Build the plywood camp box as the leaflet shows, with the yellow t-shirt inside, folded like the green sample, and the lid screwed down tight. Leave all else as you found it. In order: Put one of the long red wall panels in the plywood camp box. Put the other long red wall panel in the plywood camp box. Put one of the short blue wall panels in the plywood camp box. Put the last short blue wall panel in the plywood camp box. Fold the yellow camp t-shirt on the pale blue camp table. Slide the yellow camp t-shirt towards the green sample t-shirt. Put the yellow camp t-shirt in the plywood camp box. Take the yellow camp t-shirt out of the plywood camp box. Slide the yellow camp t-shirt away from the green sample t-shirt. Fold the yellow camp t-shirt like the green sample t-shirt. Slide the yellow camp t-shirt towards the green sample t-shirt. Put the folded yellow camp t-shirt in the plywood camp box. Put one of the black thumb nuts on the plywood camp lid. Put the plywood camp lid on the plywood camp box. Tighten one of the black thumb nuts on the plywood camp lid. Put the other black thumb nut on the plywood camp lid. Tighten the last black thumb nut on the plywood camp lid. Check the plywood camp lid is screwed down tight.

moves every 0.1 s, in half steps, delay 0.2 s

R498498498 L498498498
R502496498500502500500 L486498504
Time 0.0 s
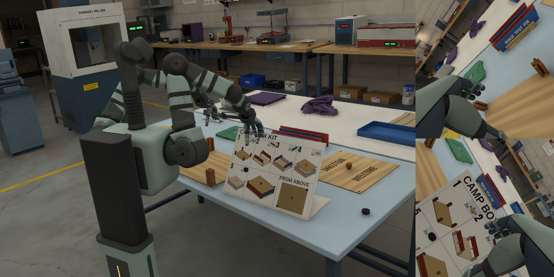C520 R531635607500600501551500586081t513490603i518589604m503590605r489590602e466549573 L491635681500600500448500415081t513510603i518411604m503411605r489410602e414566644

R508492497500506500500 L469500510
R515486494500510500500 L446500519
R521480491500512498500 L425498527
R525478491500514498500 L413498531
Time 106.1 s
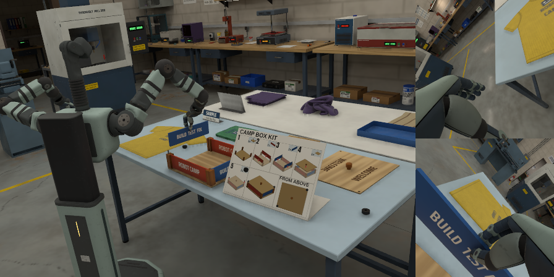C520 R459657727493600504435493575001t514530604i520544605m506544605r492536547e443568680 L286638774500600500477500403081t513510603i518411604m503411605r489410602e233598708

R500504496502498500500
R500506496502496498500
R500508496
R498512496500498498500
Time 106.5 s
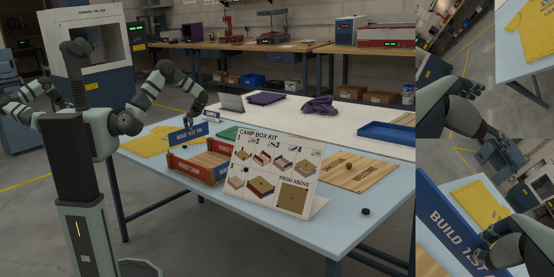C520 R459658727493600504434492575001t514530604i520544605m506544605r492536547e443568680 L286638774500600500477500403081t513510603i518411604m503411605r489410602e233598708

R498514496
R498516498
R500518498502500500500
R500516498
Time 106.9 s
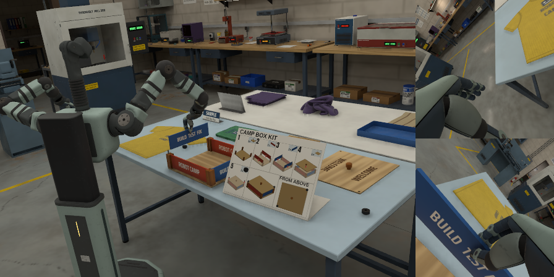C520 R458661726494600504433493574001t514530604i520544605m506544605r492536547e444569682 L286638774500600500477500403081t513510603i518411604m503411605r489410602e233598708

R500510498
R500504498t501512496
hold
hold
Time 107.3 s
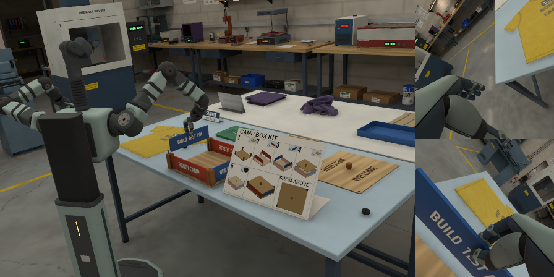C520 R458664726494600505433493574001t514530604i520544605m506544605r492536547e445571683 L286638774500600500477500403081t513510603i518411604m503411605r489410602e233598708

R500502498
R500506498
R500508498498500498500
R500508498
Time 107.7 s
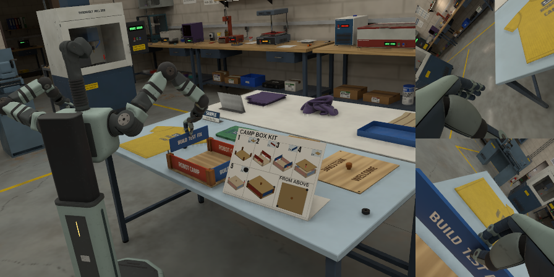C520 R458665726494600505433493574001t514530604i520544605m506544605r492536547e445571683 L286638774500600500477500403081t513510603i518411604m503411605r489410602e233598708

R500506498
R500506498
R500506498
R500508498
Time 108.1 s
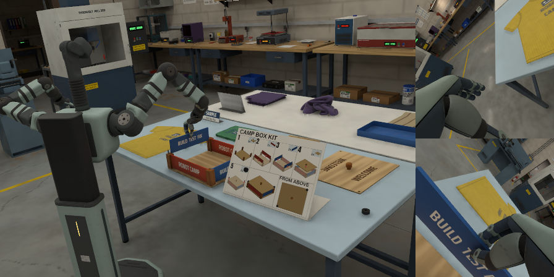C520 R458667726495600504433494574001t514530604i520544605m506544605r492536547e445572684 L286638774500600500477500403081t513510603i518411604m503411605r489410602e233598708

R500508498
R500506498
R500502498
R500500498502500500500
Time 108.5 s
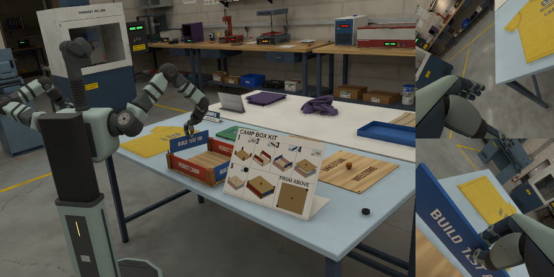C520 R458669726495600504433494574001t514530604i520544605m506544605r492536547e446574685 L286638774500600500477500403081t513510603i518411604m503411605r489410602e233598708

hold
hold
hold
R500496498
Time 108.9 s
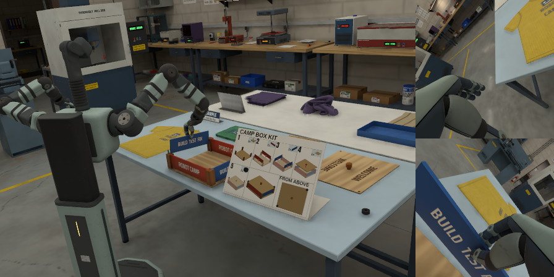C520 R458669726495600504433493574001t514530604i520544605m506544605r492536547e446574685 L286638774500600500477500403081t513510603i518411604m503411605r489410602e233598708

R500494498502500500500
R500492498504500498500
R500492498504502498500
R498492498
R500494498502500498500
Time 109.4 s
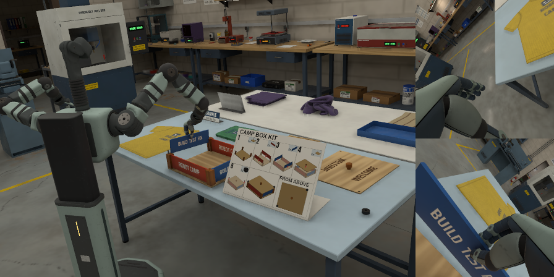C520 R459668727496600506433493574001t514530604i520544605m506544605r492536547e446573684 L286638774500600500477500403081t513510603i518411604m503411605r489410602e233598708

R500494500504500498500
R500494500
R500494498
hold
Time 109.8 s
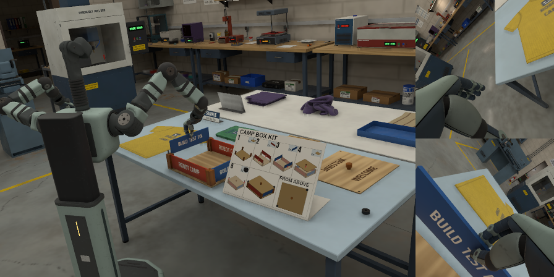C520 R458667727497600508433492574001t514530604i520544605m506544605r492536547e445572684 L286638774500600500477500403081t513510603i518411604m503411605r489410602e233598708

hold
hold
R500502498502500498500
R500504498
R500506496
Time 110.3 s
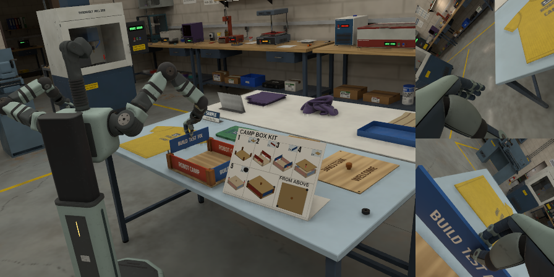C520 R458667727497600508433492574001t514530604i520544605m506544605r492536547e445572684 L286638774500600500477500403081t513510603i518411604m503411605r489410602e233598708

R500508498
R500508498
R500506498
R498506498500500498500
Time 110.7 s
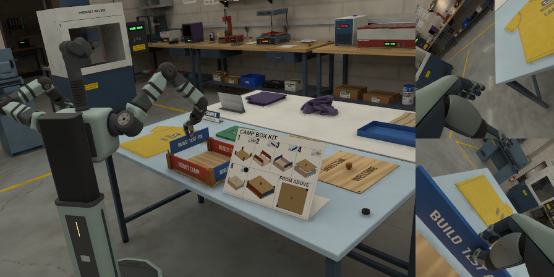C520 R458668727498600509433492574001t514530604i520544605m506544605r492536547e445572684 L285638774500600500477500403081t513510603i518411604m503411605r489410602e233598708

R498506498
hold
hold
hold
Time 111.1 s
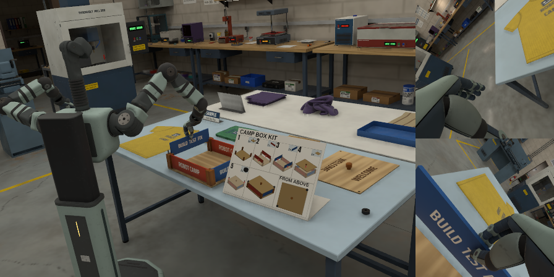C520 R458670727499600509433493574001t514530604i520544605m506544605r492536547e445573685 L286638774500600500477500403081t513510603i518411604m503411605r489410602e233598708

R500502496
R500508496
R500512498
R500514500
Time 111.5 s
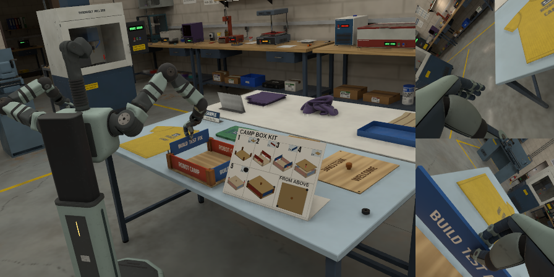C520 R458670727499600509433493574001t514530604i520544605m506544605r492536547e445573685 L286638774500600500477500403081t513510603i518411604m503411605r489410602e233598708

R500518498
R502518498
R502516498
R500518498
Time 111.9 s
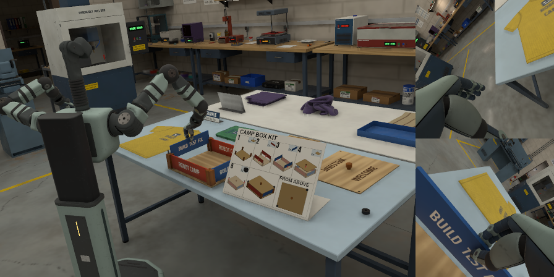C520 R458674727499600508433493574001t514530604i520544605m506544605r492536547e446575687 L286638774500600500477500403081t513510603i518411604m503411605r489410602e233598708

R500518498
R500516498
R500516498
R500516498
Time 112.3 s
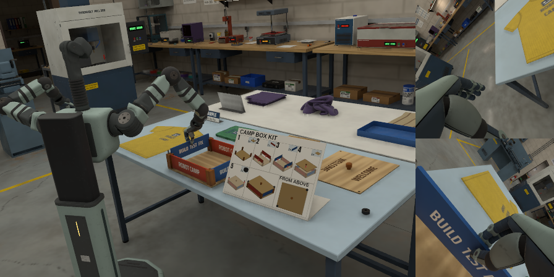C520 R458678727499600508433493574001t514530604i520544605m506544605r492536547e448578688 L286638774500600500477500403081t513510603i518411604m503411605r489410602e233598708

R500516498
R500518498t500513496m499495498
R500518498
R500516498
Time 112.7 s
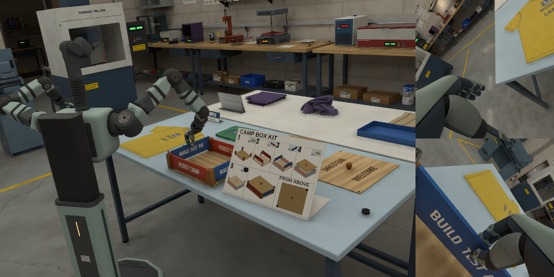C520 R458682727499600508433493574001t514530604i520544605m506544605r492536547e449581689 L286638774500600500477500403081t513510603i518411604m503411605r489410602e233598708

R500512498
R500508498
R500508496
hold
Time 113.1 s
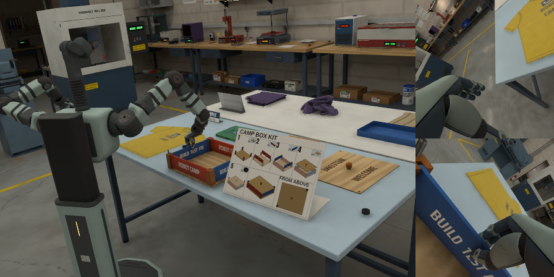C520 R458685727499600509433493574001t513530604i520544605m505544606r492536547e450584690 L286638774500600500477500403081t513510603i518411604m503411605r489410602e233598708

hold
hold
hold
R500502498t501507498i499496499m500497499
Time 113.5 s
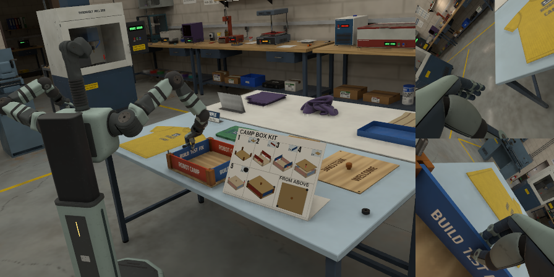C520 R458685727499600509433493574002t513530605i520544605m505544606r492536547e451584690 L285638774500600500477500403081t513510603i518411604m503411605r489410602e233598708

R500500498t501500500i500499500m500499500
Rt500499500i500501500m500501500
hold
Rt500500499i500501500m500502500
Rt500499500i500502500
Rt500495500i500506500m500505500
Rt500492500i500510500m500510500r500499504
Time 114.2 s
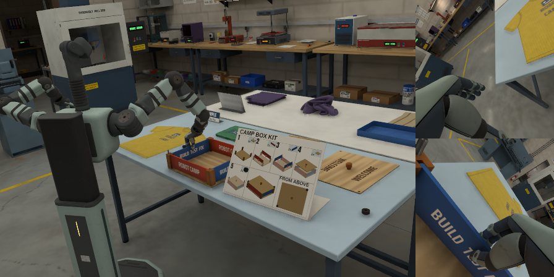C520 R458685727499600508433493574005t513528604i520546606m505546606r492536547e450584690 L286638774500600500477500403081t513510603i518411604m503411605r489410602e233598708

R500498498t500490500i500512500m500512500
Rt500489500i500512500m500513500r500499504
Rt500493500i500509500r500499504
Rt500497500r500499504
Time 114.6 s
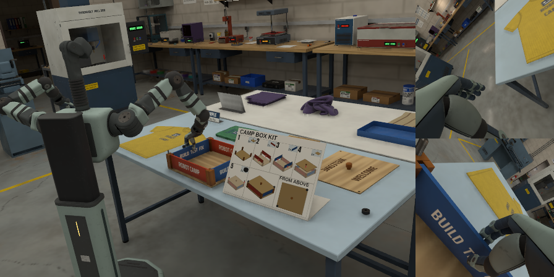C520 R458685727499600508433493574024t513520605i520556605m505557606r492535550e450584690 L286638774500600500477500403081t513510603i518411604m503411605r489410602e233598708

hold
R500496498r500500502
R500482498r500500501
R500464498
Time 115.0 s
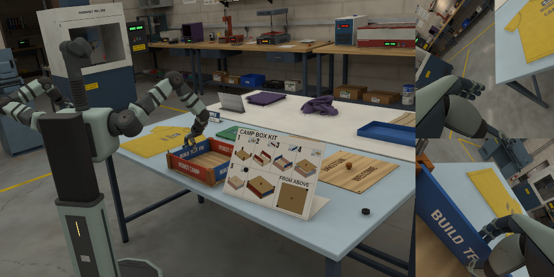C520 R458685727499600508433493574036t512515605i520563605m505563606r492534555e450584690 L286638774500600500477500403081t513510603i518411604m503411605r489410602e233598708

R498442498
R498428500500502500500
R496430502500508500500
R495442507498516500500
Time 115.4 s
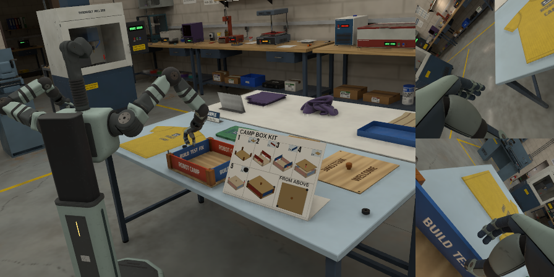C520 R458676727499600509433493574036t512515605i520563605m505563606r492534555e448578688 L286638774500600500477500403081t513510603i518411604m503411605r489410602e233598708

R493456509498526500500
R493466509496534502500
R495472509496536502500
R493472509498536500500
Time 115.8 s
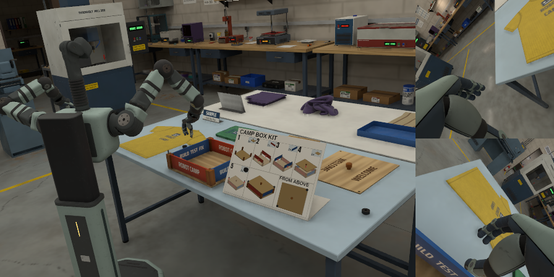C520 R457665729500600507445494584036t512515605i520563605m505563606r492534555e441569684 L286638774500600500477500403081t513510603i518411604m503411605r489410602e233598708

R491472511498536500500
R491472511496536500500
R491474511496536500500
R491474511496536500500
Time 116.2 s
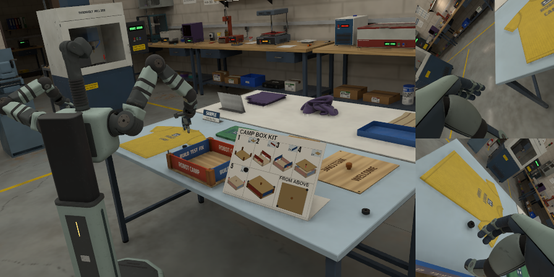C520 R455659731500600505470495595036t512515605i520563605m505563606r492534555e433562683 L286638774500600500477500403081t513510603i518411604m503411605r489410602e233598708

R491472513496536502500e443482509
R493474511498536502500
R495478509498528500500
R497484506498520500500
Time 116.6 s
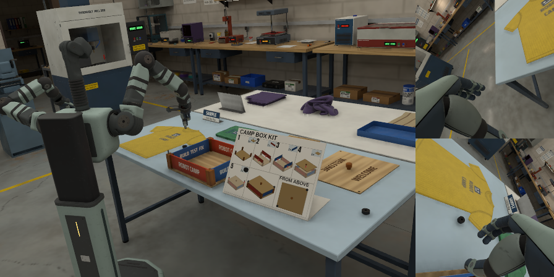C520 R454653734500600502498498600036t512515605i520563605m505563606r492534555e421557683 L285638774500600500477500403081t513510603i518411604m503411605r489410602e233598708

R498492502
R500498498500504500500
hold
hold
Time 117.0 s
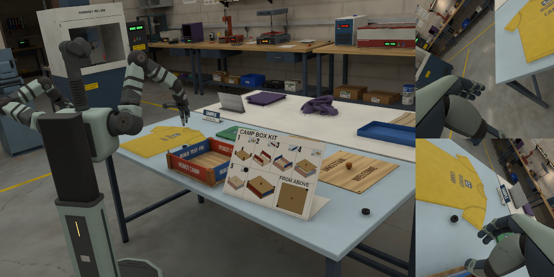C520 R453650736500600500510500599036t512515605i520563605m505563606r492534555e413555684 L285638774500600500477500403081t513510603i518411604m503411605r489410602e233598708

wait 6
R502500498 B500504498
B501508495
B502512493
B502516491
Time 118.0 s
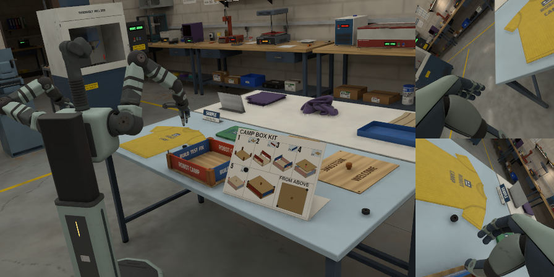C520 R453650735500600500511500599036t512515605i520563605m505563606r492534555e413555684 L285638774500600500477500403081t513510603i518411604m503411605r489410602e232598709

B502521488
B503525486
B504528484
B504532481
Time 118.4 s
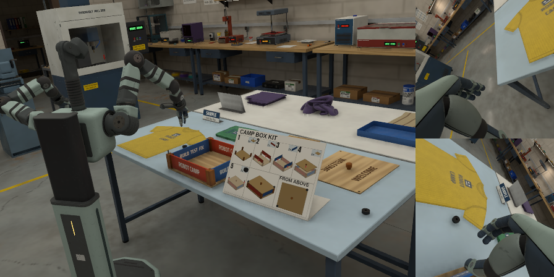C520 R449651735500600500514500599036t512515605i520563605m505563606r492534555e407555685 L283638779500600500474500403081t513510603i518411604m503411605r489410602e228598715

B504535479
B505539477
B506542476
B506546473
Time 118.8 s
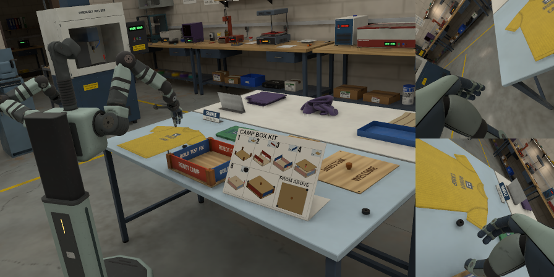C520 R441650735500600500519500598036t512515605i520563605m505563606r492534555e397555686 L278638787500600500469500405081t513510603i518411604m503411605r489410602e219598726

B506549472
B507552470
B508554468
B508556466
